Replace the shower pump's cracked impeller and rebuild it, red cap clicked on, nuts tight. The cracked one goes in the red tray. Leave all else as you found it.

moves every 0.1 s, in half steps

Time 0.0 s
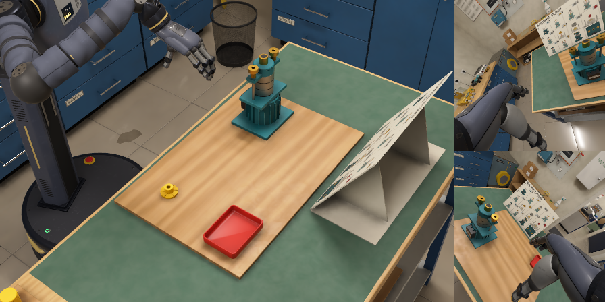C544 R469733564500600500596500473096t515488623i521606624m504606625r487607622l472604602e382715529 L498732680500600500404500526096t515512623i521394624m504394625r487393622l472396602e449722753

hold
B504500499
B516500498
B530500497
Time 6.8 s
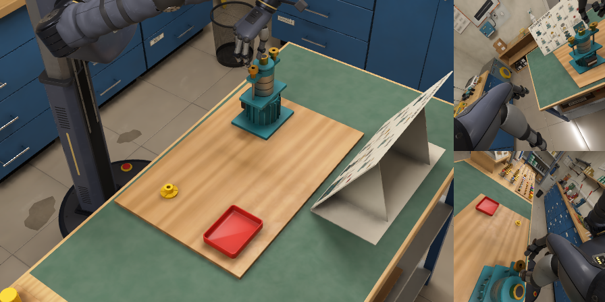C544 R510748592500600500421500439029t515525625i523569626m506569625r490540566l479539560e459688578 L503732700500600500411500545096t515512623i521394624m504394625r487393622l472396602e451721776

hold
R502516499e504512494
R502530499e509526486
R502532499e508528485
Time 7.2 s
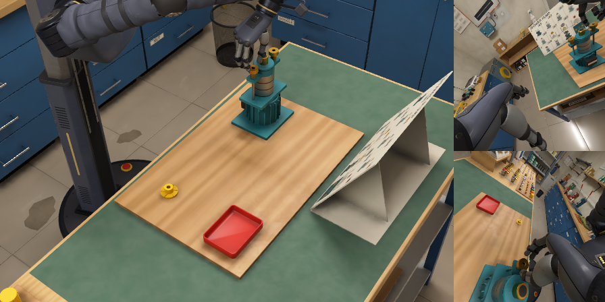C544 R510752592500600500421500439029t515525625i523569626m506569625r490540566l479539560e460691577 L503732700500600500411500545096t515512623i521394624m504394625r487393622l472396602e451721776

R500524500t500505500i500494500m500496500
R500516500t500506500i500493500m500495500
R498510501m500495500
Rt501503499i500498499m500499499r500500499
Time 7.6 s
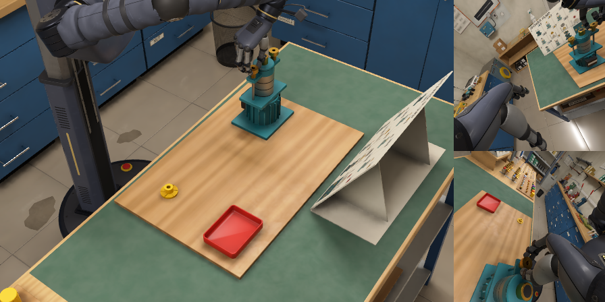C544 R510755592500600500421500439022t515528625i524564626m507565626r490540566l479539560e461693576 L503732700500600500411500545096t515512623i521394624m504394625r487393622l472396602e451721776

Rt501509497i499496498m500497498r500500498l500500498
R500502500t501515495i499493497m499495497r500500497l501500497
Rt501517495i499492498m499493498r500500497
R500500500500492500500t502519494i499490497m500492497r500500497l501501497
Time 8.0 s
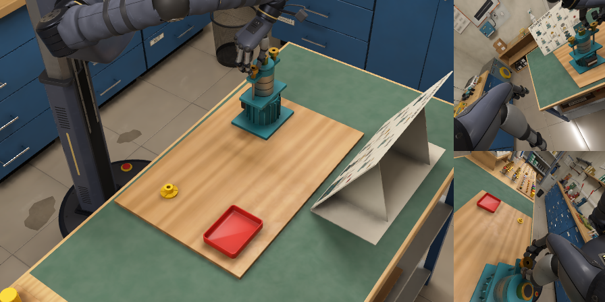C544 R510756592500600500421500438020t515530624i524563625m506565625r490540563l479539557e461693576 L503732700500600500411500545096t515512623i521394624m504394625r487393622l472396602e451721776

R497500499500454500500t502524491i498488496m500490496r500500497
R497500499502412499500t502525491i498487496m500489496r500500497l500500498
R499498498502394499500t502525491r500500497l500500498e470454468
R499500498500390500500i498487496l500500498
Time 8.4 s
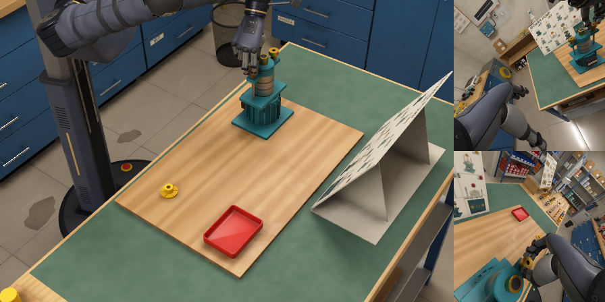C544 R510756592500600500474500403019t516530624i524563625m506564625r490540560l479540554e457687571 L503732701500600500411500545096t515512623i521394624m504394625r487393622l472396602e451721776

R499500498500390500500m499489496r500501497l500501498
R499500498500390500500l500501498
R499500498500390500500e457496416
R499500498502392499500t501526491r500501499l500501499
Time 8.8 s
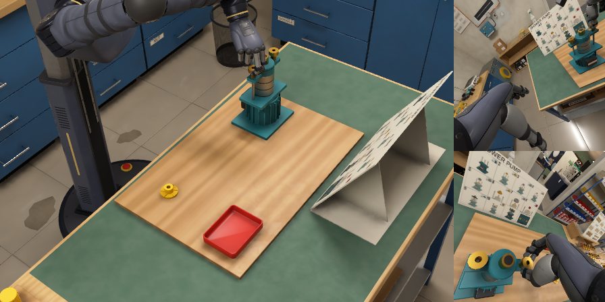C544 R510756593499600500555500416018t516530624i524563625m505564625r490541557l478541552e448682557 L503732701500600500411500545096t515512623i521394624m504394625r487393622l472396602e451721776

R499500498502392499500
R499500498502390499500e441520411
R501500497502392499500t500524491i498488496r499501499l500500499
R501500497502396499500t500521492i498489496m501491496
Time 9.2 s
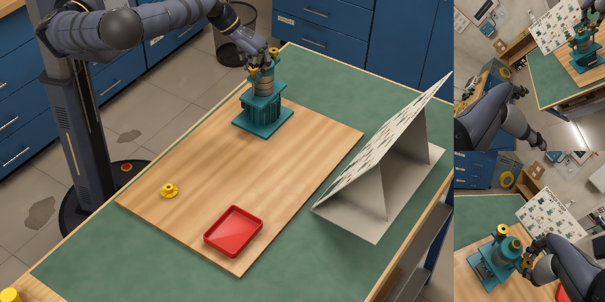C544 R510755593499600499599500483018t516530624i524563625m505564625r490542556l478542551e436687538 L503732700500600500411500545096t515512623i521394624m504394625r487393622l472396602e451721776

R501500497502406499500t500520494i498490497m501492497e457536441
R501500497502416499500t500519494r500501500
R502500499502426499500t500514496i499493498m500494498
R502500499503448501500t500504499i500498499m500498499r500500499
